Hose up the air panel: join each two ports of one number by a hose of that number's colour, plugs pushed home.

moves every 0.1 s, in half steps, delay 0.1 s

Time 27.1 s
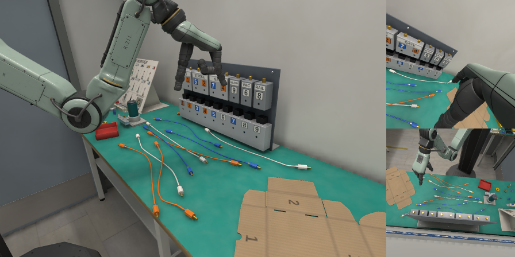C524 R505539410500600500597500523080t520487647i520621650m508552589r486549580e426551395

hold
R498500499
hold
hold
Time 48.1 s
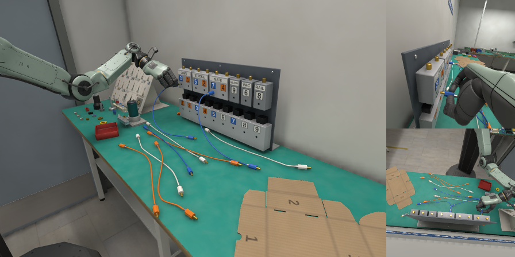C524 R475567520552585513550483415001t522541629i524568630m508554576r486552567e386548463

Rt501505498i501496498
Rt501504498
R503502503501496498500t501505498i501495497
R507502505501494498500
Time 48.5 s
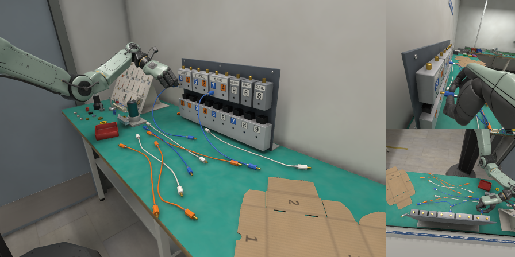C524 R475567520552584514551483415002t522540629i525568631m508554576r486551567e386548463

R509502505t501506498
R509500505
R507498505
R505500504500498500500
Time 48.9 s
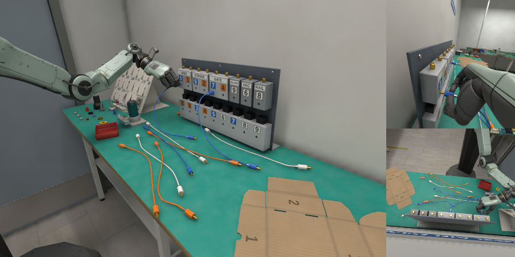C524 R476567521552584515552483417002t522540629i524568630m508554576r486551567e387548463

R505500504
R503498503t501507497i501494497
R504498506t501510496i502491496
R508500507t502512494i502489494
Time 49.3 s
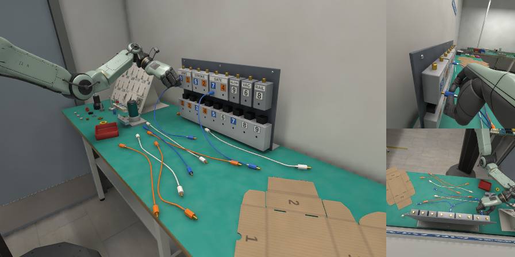C524 R477567522552584515553482417001t522541628i524568630m508554576r486551567e387547464

R509502510t503514493i503487492
R513502511t503516492i503485491
R513502511t503518491i504483490
R514500514t504519490i503481488
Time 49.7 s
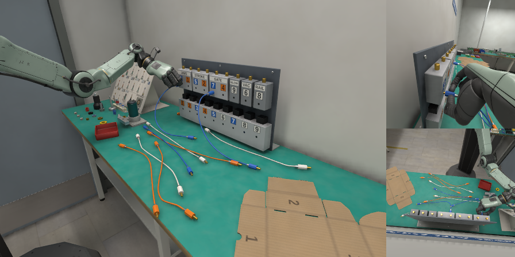C524 R478567523552584515553482417001t521542628i525569630m508554576r486551567e388545465

R516500514
R518502515
R514502514t505519490
R512502513
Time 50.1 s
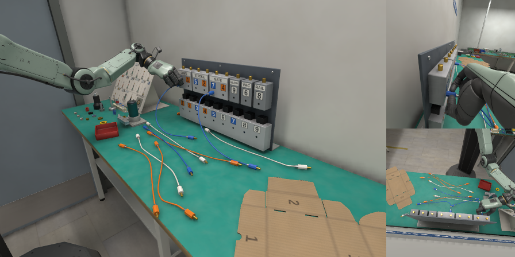C524 R480567524552584515553482417000t519542627i524569631m508554576r486551567e389543466

hold
hold
R506500507
R502500501
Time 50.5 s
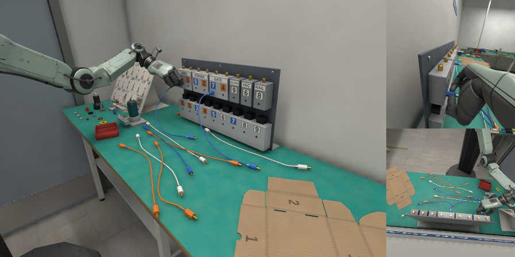C524 R480567524552584515553483417000t519543627i524569631m508554576r486551567e389543466

R496500499500500500500
R495500496t504514493i503485491
R495500496t501505498i501495498
Rt499500499i500501500
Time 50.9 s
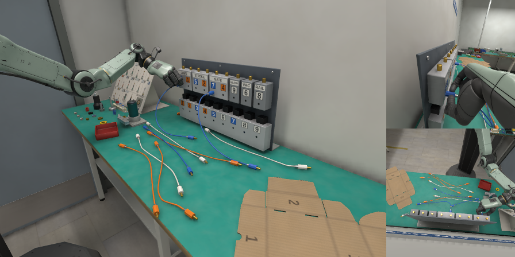C524 R480567524552584516553483417000t520542628i524569631m508554576r486551567e389545465

Rt499499499
Ri500501500
Rt499499500i500501500
R498500499t499497500i499503500
Rt500494501i499507499m500499504r500499503
Rt502495501i499508499m500499507r500499506
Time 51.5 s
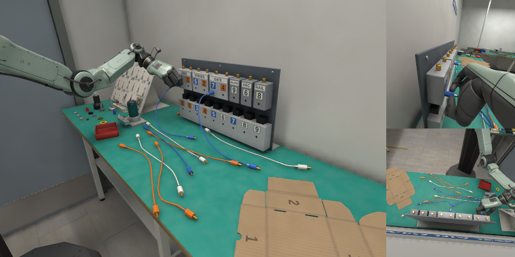C524 R479567524552584516553483417005t519539628i524572631m508554576r486551567e389545465

Rt502498501i499504500m500500507r500499506
R498498499t502501500m500500507r500499507
R489486494t501501500i500498500m500500506r500499506
R479474488498498499500i500499500m500499506r500499505
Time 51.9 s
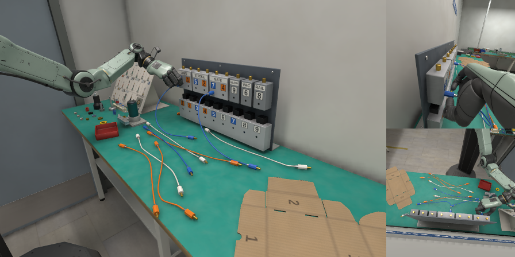C524 R478566524552584516553483417011t521536628i523578631m508553585r486550575e388545465

R464474476489490500500t501500500r500499503
R452478467481482499500r500499502
R454488468477478500500
R463496473475478499500
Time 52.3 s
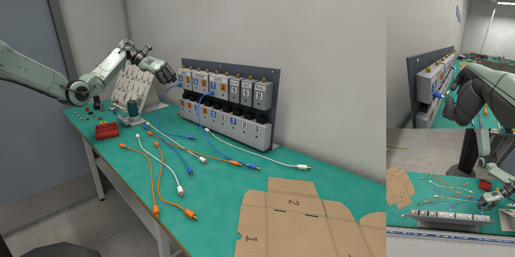C524 R470561518551585513561475425009t522536628i523577631m508552589r486548579e384553461

R480500484484486498500
hold
hold
hold
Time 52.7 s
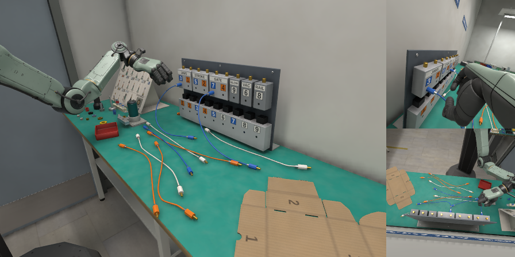C524 R466561515551586509567468433009t522536628i523577631m508552589r486548580e380559457

hold
Rt500496505i499505506
Rt500484516i497519517
Rt499467520i496537518
Rt500462515i498537511
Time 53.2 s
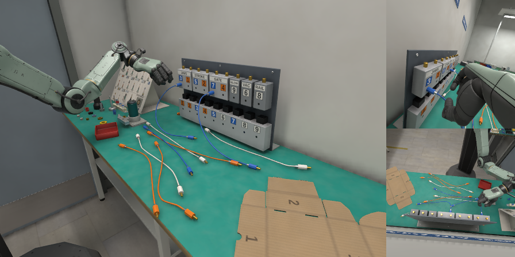C524 R466561515551586509566468433017t522531634i522584639m508552589r486548580e380559457

Rt499471505i500528501
Rt498482499
Rt498490498i500505499
hold
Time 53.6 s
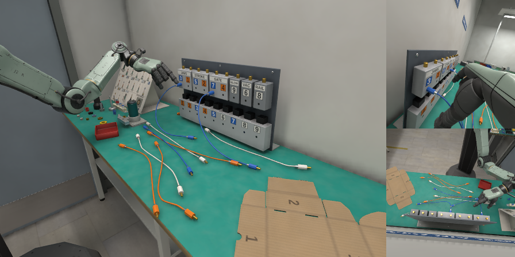C524 R466561515551586509566468433076t521493649i520624649m508552589r486548580e380559457

hold
R487500489489490500500t500502501i500498501
R474502478477478500500t500506501i500495501
R473506471473474498500t500509501i500492501
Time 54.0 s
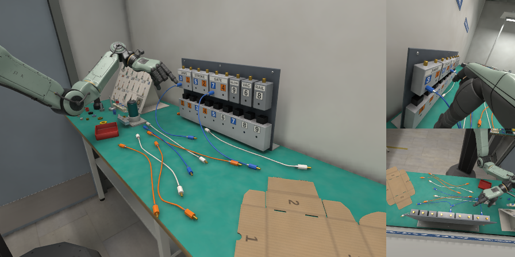C524 R464561513550586507570464438081t520488648i520624649m508552589r486548580e379560456

R478510468475474499500t500511501i500491501
R487514467475474499500t500509500i500490500
R494518466473476498500i500490500
R502522467473476498500t500504499i500489500
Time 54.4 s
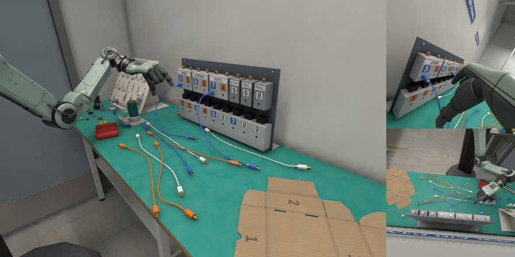C524 R460564505550586498581452465061t520501650i520610650m508552589r486548580e373571445

R508522467475474499500t499503498i499490500
R512522468475474499500t499506499i499489500
R515524471475476499500t500509500i500489500
R518524475475476499500t500510500i500489500
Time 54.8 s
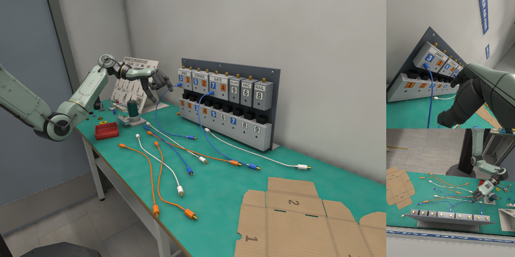C524 R463569498552585490585448492048t519507648i519597650m508552589r486548580e371577435

R520524475475474499500t500511500i500489500
R522524474475474499500t500511500i501489500
R522524476475476499500t500511500i501489500
R522524476473476498500t500511500i501495500
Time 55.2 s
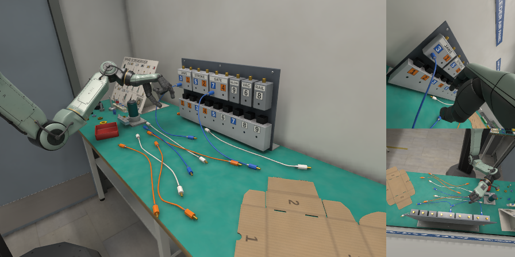C524 R467574492554582484584448519029t520520649i520583650m508552589r486548580e370581427

R522524476473474498500t500510500i500496500
R522524476475474499500t500510500
R522526474475474499500t501505499i501490498m500500499r500500499
R522524474475474499500t500499500i500499500m499500500r501500500
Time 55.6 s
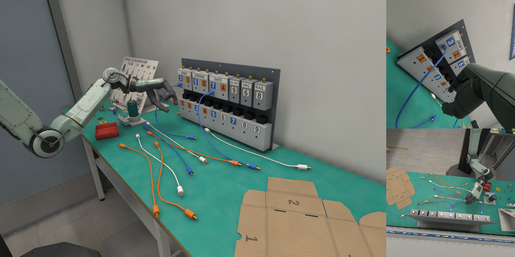C524 R472579487558578479578454542017t519530649i520580650m508552589r486548580e369583422

R520524475475474499500t500501500r501500500
R520524475475474499500t500506499i500497499r500501500
R520528475475476499500t501518496i502484496m500500497r499500497
R519528477475476499500t500501500i500502500m501500500r499500500
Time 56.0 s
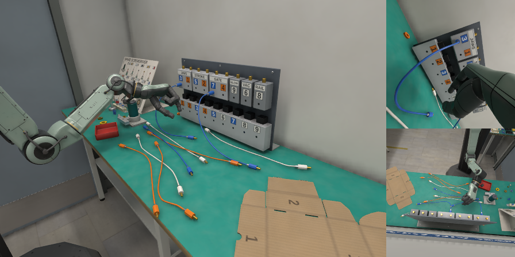C524 R477584482563573475567464565011t520534648i521575649m507552589r487549579e369585416

R519528477475474499500i499507502m500500501
R519530477475474499500m500500502
R517532478475474499500
R515532482477476500500
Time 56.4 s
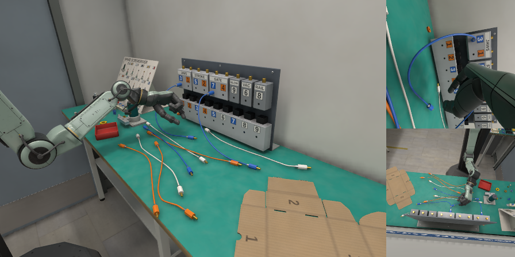C524 R481590477569568474552478582013t520534648i521578650m508553589r486548579e369586411

R512532485478480501500
R509534488485486501500
R508532490491492501500
R504518495
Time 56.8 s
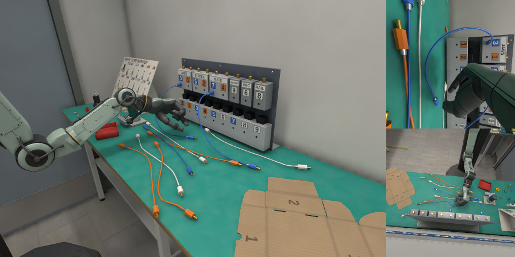C524 R484598473572564474540491591014t520533648i521579650m508553589r486548579e369587408

hold
hold
hold
R510510495t500503500i500496500
R521522491t500504500i501494500
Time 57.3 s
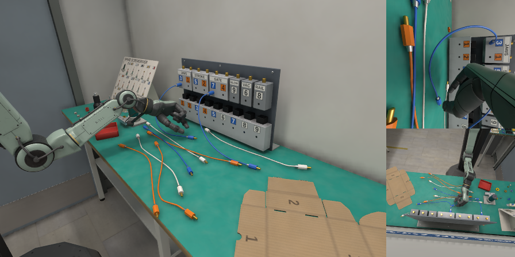C524 R484599473572564474540491591013t520533648i521579650m508553589r486548579e369587408

R526530488t500504500
R523534489t500504500i500497500
R513528494t500503500
R505518498i500496499
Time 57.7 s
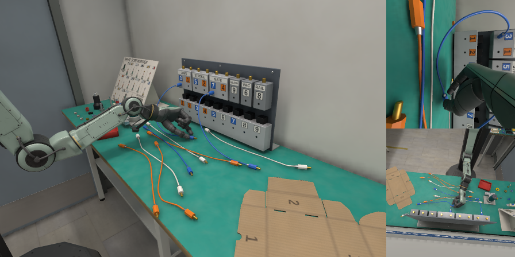C524 R490607471572564474540492591005t520538648i521573650m508552589r486548579e370586408

R501510498t500499500i500499500
Rt500501500
Ri500502500
R500504500500500500500t501500501i500498500
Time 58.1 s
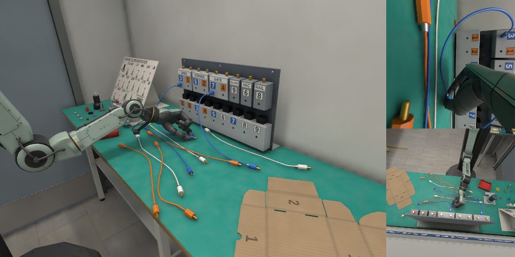C524 R490608471572564474540491591004t518540648i521572650m508552589r486548579e370586408

Rt501503501i500495500
Rt501504500
Rt501502499i500498499
Rt502507498i501494498m500500499r500500499
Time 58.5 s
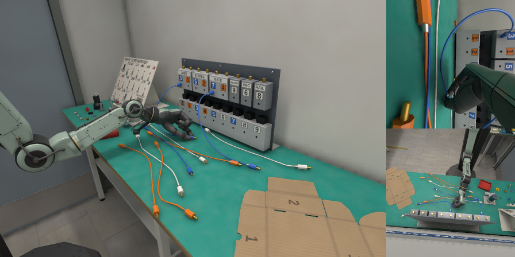C524 R490607471572564474540491591002t518540649i521570651m508552589r486548579e370586408

Rt503512496i502489495m500500496r500500496
R501500498t503515496i502486495
R500484500500498500500t503514496m500500496r500500496
R500468500500496500500t503512497i502489497m500500496r500500497
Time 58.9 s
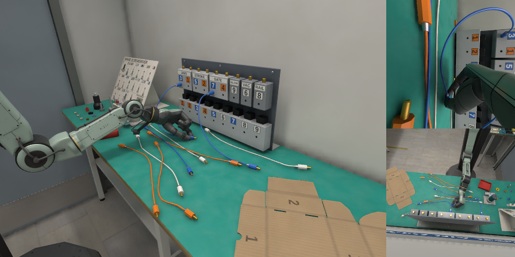C524 R490607471572564474540492591000t518541648i522569650m508553586r486548576e370586408

R497452501500484500500t502507498i501493498m500500496r500500497
R493448502497472501500t502506498i501494498m500500496r500501497
R489452507496468500500t501506498i501493498m500500496r500501497
R485460512498466499500t501508498i501492498r500501497
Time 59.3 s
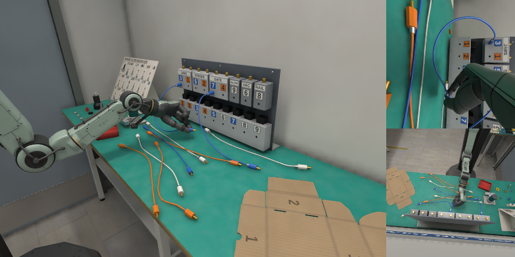C524 R489597472575564484526493596001t519541648i522570650m508553581r486549572e371586407

R479468518498464499500t501510497i501491497m500500497r500501497
R473472520497464501500t501512497i502489497m500500497
R472478524497464501500t501513496i502488496m500501497r500501498
R472486528497464501500t502514496i502487496r500502498
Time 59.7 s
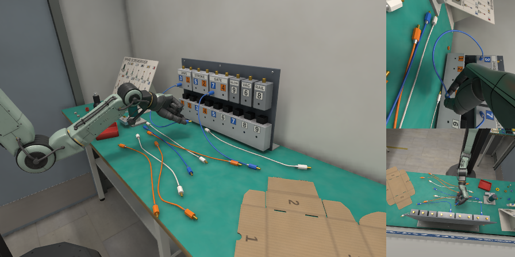C524 R483590477577563506496495600001t519541648i522569650m508553577r486550569e374586406

R475492531497464501500i502486495
R479494533497464501500
R493500536497464501500
R508506537496464500500
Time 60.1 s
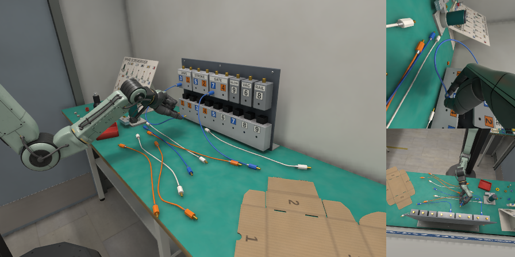C524 R478589484574563523473497596001t519541648i522569650m508554576r486552567e377585406

R522512532496464500500
R531516525497464501500
R538516525499466502500
R541514528497472501500
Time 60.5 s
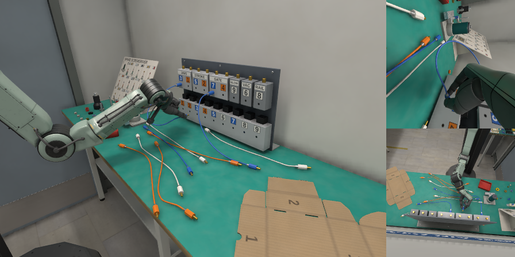C524 R483592492565564540448500585001t519541648i522569650m508554576r486552567e389579410

R535510526497482501500
R528506521
R515500512500498500500t502512496i502489496m500500499
R503498503t502513496i502488496
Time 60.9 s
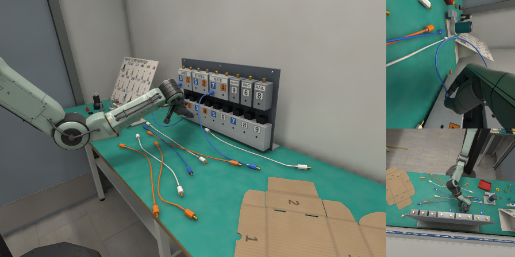C524 R490594497560565547438500579001t519541648i522569650m508554576r486552567e401571415

Rt502512496i502489496
Rt501507498i501493498
Rt501506498i501495498m500500501r500499501
hold
R503502503m500500502
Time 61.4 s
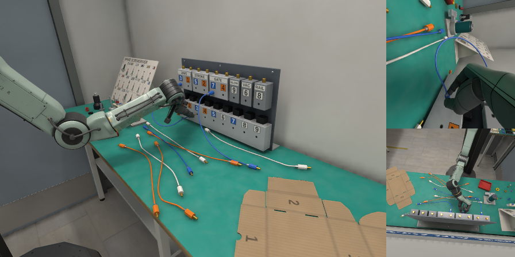C524 R490594497560565547438500579002t519541648i522570650m508554576r486552567e401571415

R508504507503502499500t501506499r500500501
R508504507
R507502505500500500500
R505498504
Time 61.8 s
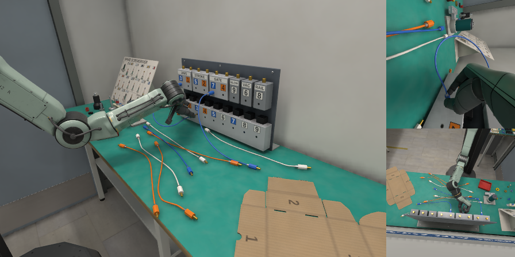C524 R492594499560564547439500579002t519541648i522570650m508554577r486551569e401571415

R503500503
R503500503
R505498504
hold
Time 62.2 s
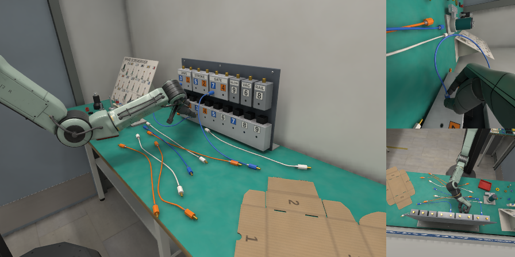C524 R493594499560564547439500579002t519541649i522570650m508554577r486551569e403570416

R502500501t501507498i501493498
Rt500507498
Ri500494498
Rt500508498i501492498
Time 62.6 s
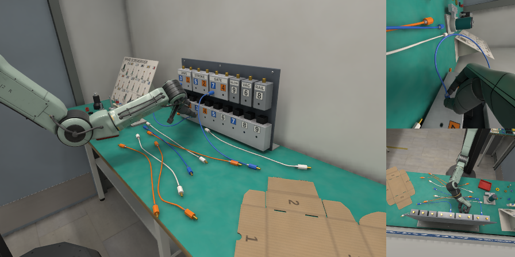C524 R493594499560564547439500579002t519541648i522570650m508554577r486551569e403570416

R505500504t501514496i502486496m500499501r500499501
R509500505t502521492i504479492
R512500509t503526490i505474489m500500499r500500499
R514502509t503529488i505472487
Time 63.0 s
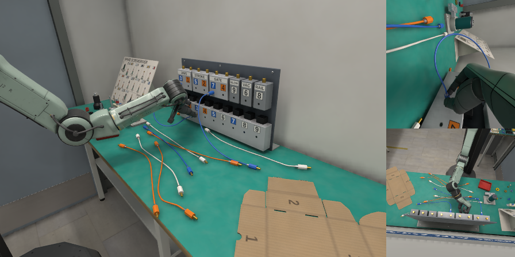C524 R494594500560564547439500579000t519542648i522569650m508553578r486550569e403569416

R514502509t503532487i506469485
R515500510t503533486i506468484r500501499
R519500513m500500499
R518502515
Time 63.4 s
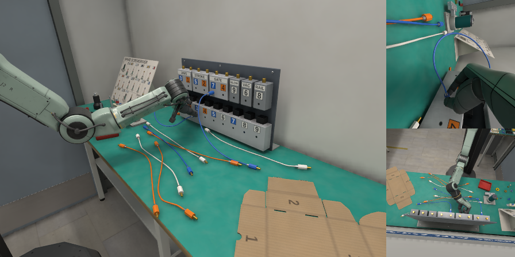C524 R495594501560565547439500579000t520543648i523568650m508554577r486552568e405568417

R517504513t504533486i505468484
R515504510
hold
hold
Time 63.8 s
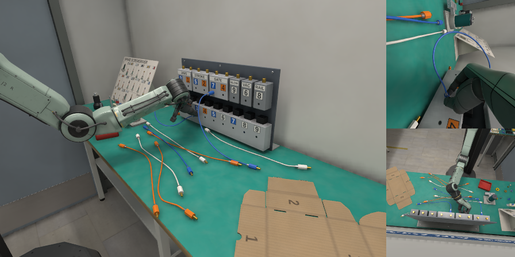C524 R496594501560565547439500579000t520543648i523568650m508554576r486552567e406567418

R509502505
R502500501
R498500499
R495500496t503525490i504475489
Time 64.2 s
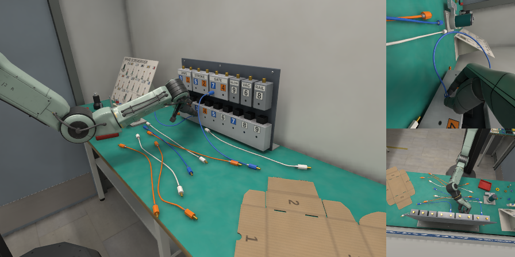C524 R495594501560565547439500579000t519543648i522568650m508554576r486552567e405568417

R495500496t501509497i501491497
Rt501500500i501500500
Rt501499500i501500500
Ri501500500
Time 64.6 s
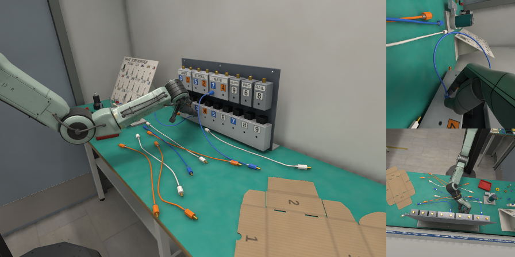C524 R495594501561564547439500579002t519541648i522570650m508554576r486552567e405568417

Rt501500500i500500499
Rt501498499i500502499
Rt501495500i499505500m500499503r500498503
Rt501495500i498506500m500500505r500497507
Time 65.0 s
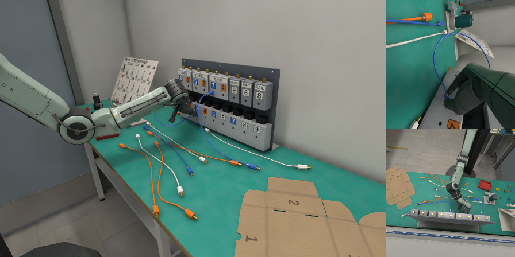C524 R495594501560564547439500579004t519539648i522572650m508554576r486552567e404568417

Rt500497501i498504501m500497507r501497508
R498498499i499501500m500499508r500498508
R490486492m500500505r500500506
R480474484500502500500t500501500m500501505r500500504
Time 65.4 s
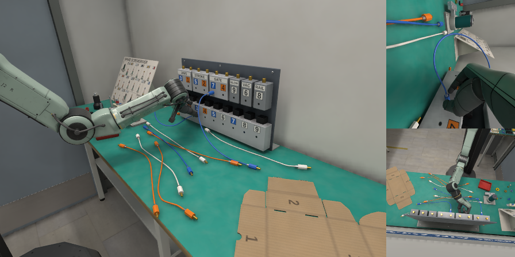C524 R494593500560564547439500579010t519535649i521577650m508551584r487548577e404569417

R462470469500506500500
R445472458500510500500t500500499i500501500m500500503
R435478450502516501500t500497500i500503500m500500502
R432484449502520501500
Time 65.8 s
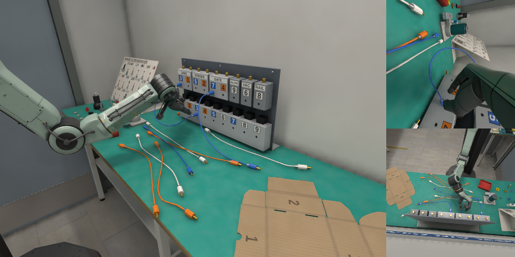C524 R483587491564564542445499584010t519535648i521577650m508552588r487548579e393577411

R428490446502524501500
R423492444502526501500
R420492440503526499500
R418492440503526499500
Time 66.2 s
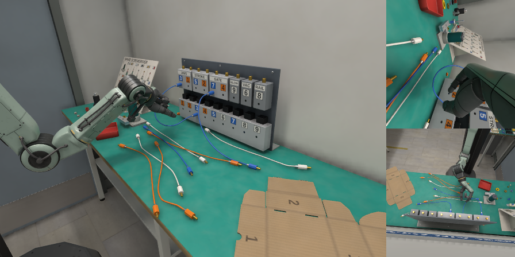C524 R466584478571563531462498592013t519533649i521579650m508552589r487548579e372587402

R438496436502526501500
R485500431500528500500
R533506429500528500500
R566508437502526501500
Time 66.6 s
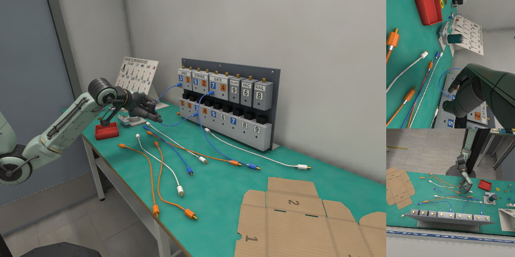C524 R462584463576563517481497598013t519533649i521579650m508552589r487548579e360590396

R582508445502528501500
R586506447500528500500
R587506449501528498500
R589506450503528499500
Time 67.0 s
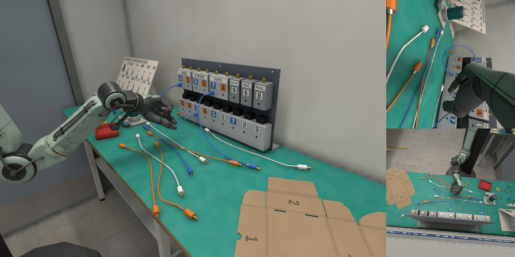C524 R478585452577563504499495600013t519533649i521579650m508552589r487548579e365589397

R587508449502526501500
R587506449500526500500
R589506450501528498500
R589506450501528498500
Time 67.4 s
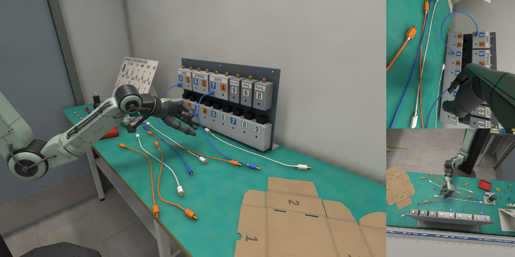C524 R498587440576564489519494598013t519533649i521579650m508552589r487548579e375586398

R589506450501528498500
R589506450501528498500
R588508452503526499500
R588510452503526499500
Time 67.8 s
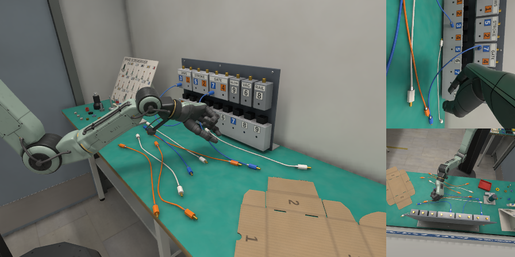C524 R517588428572564474539493592013t519533649i521579650m508552589r487548579e386582398

R586518453501526498500
R575532460501524498500
R556540470501520498500
R530540483500512500500
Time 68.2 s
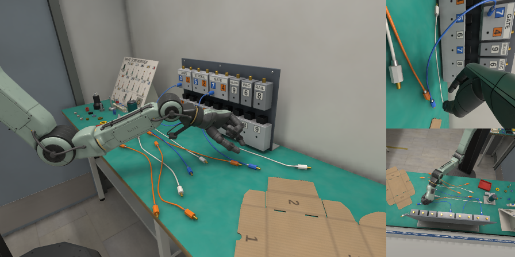C524 R534594417566564462556491583013t519533649i521579650m508552589r487548579e398576399

R511530493
R503514499
hold
hold
